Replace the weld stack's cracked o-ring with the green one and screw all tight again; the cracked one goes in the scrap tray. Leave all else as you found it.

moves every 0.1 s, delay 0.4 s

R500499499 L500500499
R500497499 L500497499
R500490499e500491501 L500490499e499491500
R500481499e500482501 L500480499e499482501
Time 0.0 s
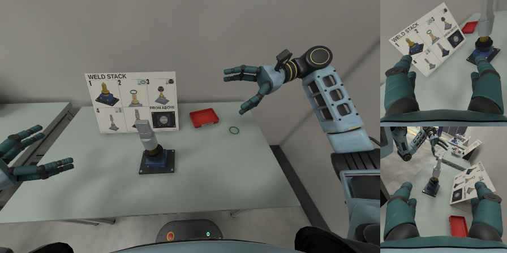C548 R535554337406531484474468591112t519434631i519566631m481566631r481434631e606574281 L402576299546534582573537443112t519566631i519434631m481434631r481566631e416614222

R500472499e499474501 L500472499e498474501
R500468498e499471502 L500468498e497471501
R500468498e499471502 L500468499e497471501
R500473499e500473500 L500473499e501473500
R500482499e500478498 L500482499e506478499
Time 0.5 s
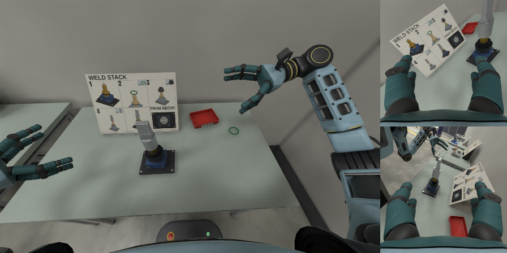C548 R535554337406531484474468591112t519434631i519566631m481566631r481434631e606573282 L402575299546534582573537443112t519566631i519434631m481434631r481566631e416612223

Le506487498
hold
hold
hold
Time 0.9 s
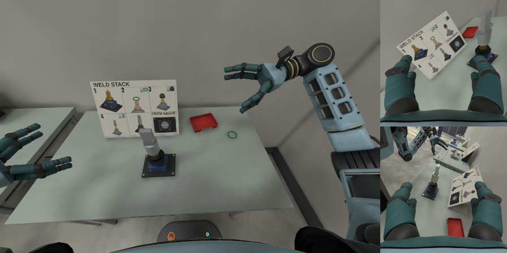C548 R535553337406531484474468591112t519434631i519566631m481566631r481434631e606573282 L402575299546535582573537443112t519566631i519434631m481434631r481566631e415613223

B500501500
B500510500
B499525500
B498540500
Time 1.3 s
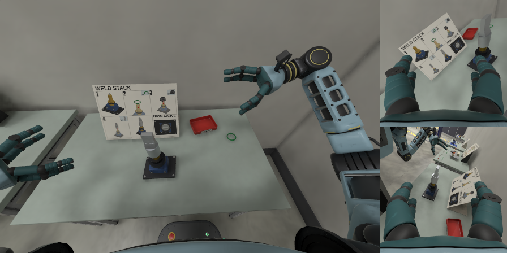C548 R535555337406531484474468591112t519434631i519566631m481566631r481434631e606574281 L402576299546534582573537443112t519566631i519434631m481434631r481566631e416614222

B498550501
B498553501
B498550501
B499541500
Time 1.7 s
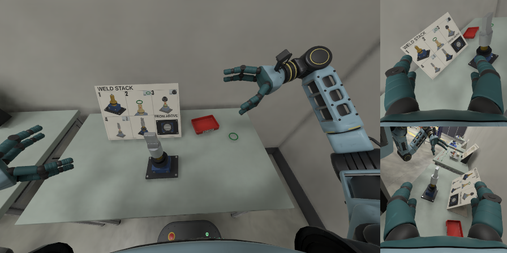C548 R534555337406531484474468591112t519434631i519566631m481566631r481434631e603574281 L401575299546535582573538443112t519566631i519434631m481434631r481566631e414614222

B499526500
hold
hold
hold
